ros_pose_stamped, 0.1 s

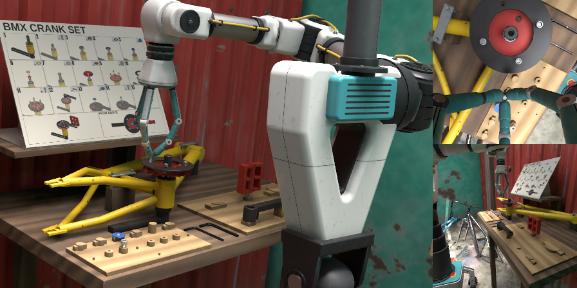R 508 36 188, 0 0 -100, -100 -8 0, 5, tips 0 -9 199, 8 4 199, -8 4 199. Base. Camera -675 800 531, 76 -61 -22, -60 -79 11
pose: {position: {x: 0.5080, y: 0.0360, z: 0.1882}, orientation: {x: -0.736, y: 0.677, z: 0.003, w: 0.000}}
gripper: {position: 0.0050}
thumb: {thumb_x: 0.0000, thumb_y: -0.0089, thumb_z: 0.1992}
index: {index_x: 0.0079, index_y: 0.0040, index_z: 0.1992}
middle: {middle_x: -0.0078, middle_y: 0.0042, middle_z: 0.1989}
base: {forward: 0.0000, left: 0.0000, turn_left: 0.000}

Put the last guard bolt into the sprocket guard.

pose: {position: {x: 0.5342, y: 0.0016, z: 0.1962}, orientation: {x: -0.877, y: 0.480, z: 0.000, w: 0.000}}
gripper: {position: 0.0000}
thumb: {thumb_x: 0.0000, thumb_y: -0.0048, thumb_z: 0.1979}
index: {index_x: 0.0017, index_y: 0.0010, index_z: 0.1971}
middle: {middle_x: -0.0018, middle_y: 0.0005, middle_z: 0.1964}
